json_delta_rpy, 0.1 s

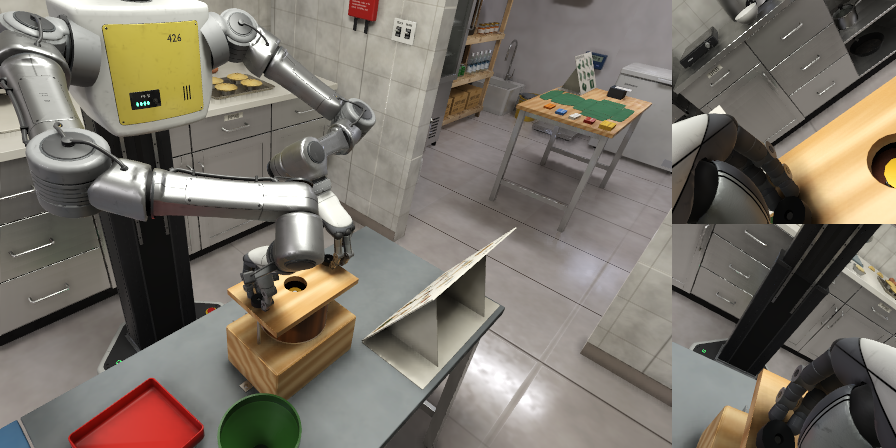R 603 -81 256, 0 -1 -100, -98 22 0, 28, tips 15 29 134, 26 74 136, 6 73 135, -11 46 60. L 599 118 257, 0 0 -100, -100 -3 0, 29, tips 15 -29 134, 25 -74 136, 6 -73 136, -11 -47 60. Base. Camera 1099 -468 865, -53 64 -56, 72 69 10

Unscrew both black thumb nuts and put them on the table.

{"right": {"rotation": {"roll": 0.0, "pitch": 0.1, "yaw": -12.3}, "grip": 0.31}, "left": {"position": {"x": -0.6, "y": 0.2, "z": -0.4}, "rotation": {"roll": -0.1, "pitch": 0.3, "yaw": -12.2}, "grip": 0.33}}
